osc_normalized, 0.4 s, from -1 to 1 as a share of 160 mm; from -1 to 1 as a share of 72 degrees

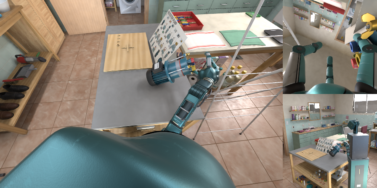R 697 20 225, 89 44 10, -45 87 22, 80, tips 0 -33 153, 67 39 153, -29 17 153. Base. Head 34 57. Camera 90 39 628, 45 31 -84, 56 -83 0

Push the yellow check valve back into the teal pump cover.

[0.000, 0.000, 0.000, 0.000, 0.000, 0.000, -0.08, 0.000, 0.000, 0.000, -0.001, -0.004, -0.013, 0.000, 0.000, 0.000, 0.000, 0.000, -0.001, 0.000, 0.000]
